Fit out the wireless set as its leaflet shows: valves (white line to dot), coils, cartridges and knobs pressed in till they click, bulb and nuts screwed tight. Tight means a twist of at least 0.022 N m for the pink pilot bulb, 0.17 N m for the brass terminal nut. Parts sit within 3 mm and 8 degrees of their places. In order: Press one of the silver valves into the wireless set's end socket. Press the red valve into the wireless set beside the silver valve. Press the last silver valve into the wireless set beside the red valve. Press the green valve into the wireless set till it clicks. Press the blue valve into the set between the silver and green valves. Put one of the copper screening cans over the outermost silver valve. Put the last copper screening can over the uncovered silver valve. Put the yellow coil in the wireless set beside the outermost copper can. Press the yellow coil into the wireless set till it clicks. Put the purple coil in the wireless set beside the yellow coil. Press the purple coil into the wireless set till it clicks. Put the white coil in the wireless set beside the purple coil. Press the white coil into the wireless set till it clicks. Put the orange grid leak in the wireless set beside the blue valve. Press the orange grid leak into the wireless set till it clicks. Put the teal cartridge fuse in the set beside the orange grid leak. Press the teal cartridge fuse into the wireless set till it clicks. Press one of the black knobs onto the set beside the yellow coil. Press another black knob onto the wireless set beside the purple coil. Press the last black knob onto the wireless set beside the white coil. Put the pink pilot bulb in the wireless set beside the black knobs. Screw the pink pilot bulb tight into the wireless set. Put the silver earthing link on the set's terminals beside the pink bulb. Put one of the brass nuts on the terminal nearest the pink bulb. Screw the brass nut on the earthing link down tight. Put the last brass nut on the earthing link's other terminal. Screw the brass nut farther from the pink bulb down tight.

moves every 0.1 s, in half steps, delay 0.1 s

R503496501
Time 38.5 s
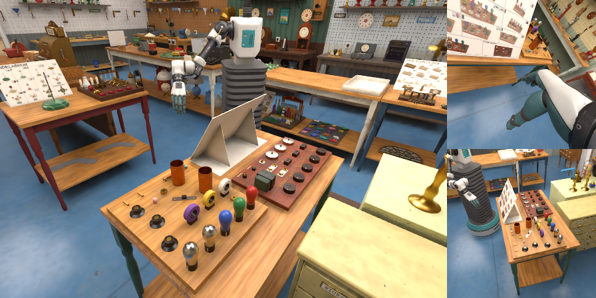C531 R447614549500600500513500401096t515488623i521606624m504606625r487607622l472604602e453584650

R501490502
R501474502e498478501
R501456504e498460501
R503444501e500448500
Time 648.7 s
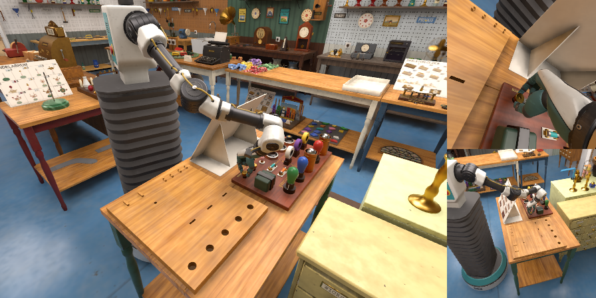C531 R525641439500600500434500575009t515529624i515562625m507544563r490541557l478541551e475562447

hold
Rr500502499
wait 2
Rt501507498i501493498m500500501r500499501l500500501
Rt500496500i500504500m500500502r500499502
Rt498495500i501505500m500500503r500499503l500499502
Rt494497500i506503500l501499502
Rt489502500i511498500m500500502r500499502
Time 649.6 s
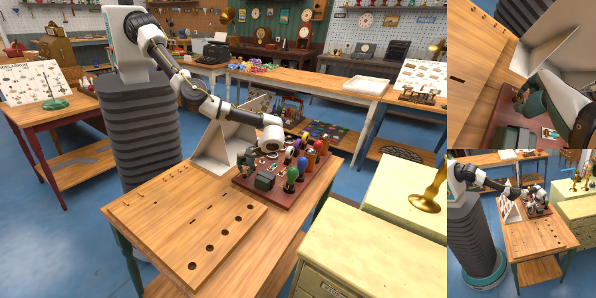C531 R525641439500600500434500575014t514526624i516565625m507545565r490542558l478541552e475562447

Rt487506500i513494500m500500502l501500502
Rt491508500i509493500r500500502
Rt498509500i501492499m500500502
Rt506511499i495489497r500500501
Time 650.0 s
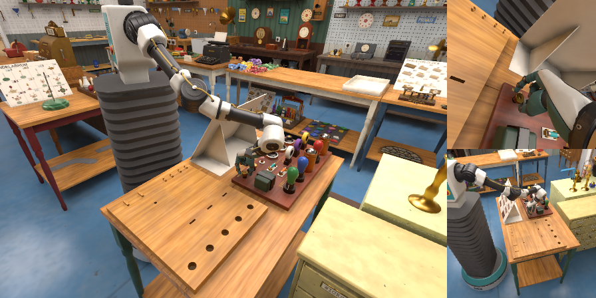C531 R525641439500600500434500575008t500530624i530561626m507545567r490541560l479541555e475562447

Rt510512498i493488496
Rt511507500i495492498l500500501
Rt511507499r500500501
Rt511507499i495492497
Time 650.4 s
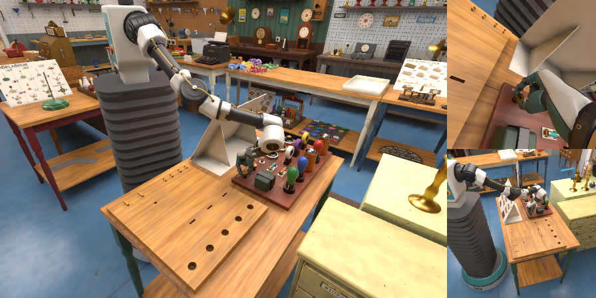C531 R525641439500600500434500575001t502535624i527556625m507545569r490541561l479541555e475562447

Rt512508498i495492496m500500501
Rt513509498i494492496
Rt514509497i494492496
Rt514510497i494491496
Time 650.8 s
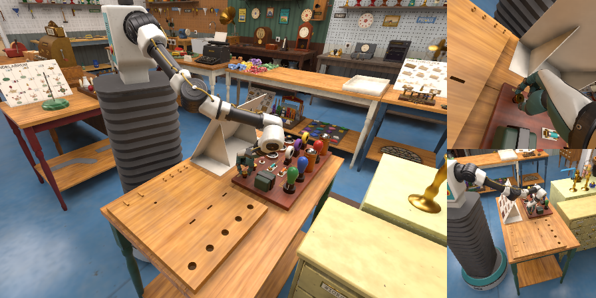C531 R525641439500600500434500575004t504532624i523558625m507545569r490541562l479541556e475562447

Rt514511497
hold
Rt509499500i498502500
Rt509496500i498505500
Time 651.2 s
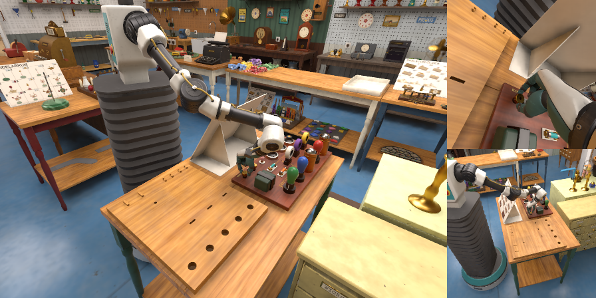C531 R524641439500600500434500575008t508529624i517561625m507545570r490541562l479541556e475563448

Rt507496500i498505500
Rt499498500i502502500
Rt490500500i509499500
Rt485505500i513495500
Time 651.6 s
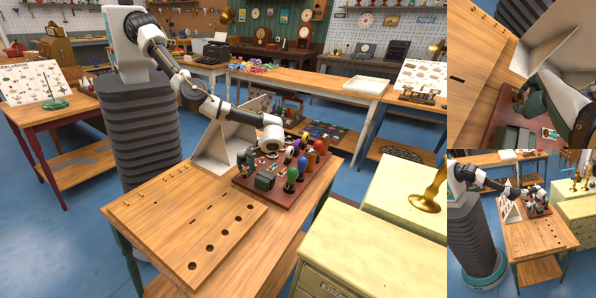C531 R525641439500600500434500575016t515525624i516566626m507545570r490541562l479541556e475562447

Rt487508500i513493500
Rt495509500i506493499
Rt504510500i498490498
Rt509512499i493488497
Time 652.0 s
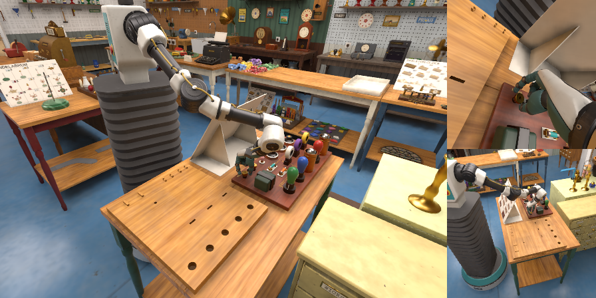C531 R525641439500600500434500575005t500532625i531559625m507545570r490541562l479541556e475562447

Rt512508499
Ri494492497
hold
Rt511509498i495492496
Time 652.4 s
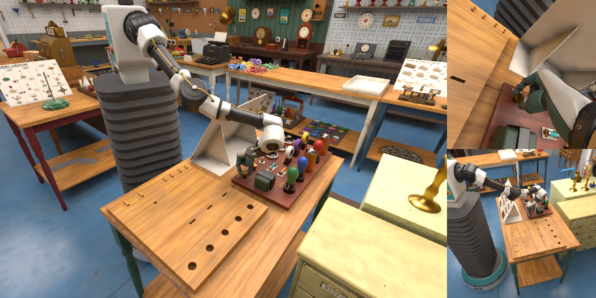C531 R525641439500600500434500575003t504533625i527556626m507545570r490541562l479541556e475562447

Ri495492496
Rt513510497i494491496
Ri494491496
Rt513512496i495490496
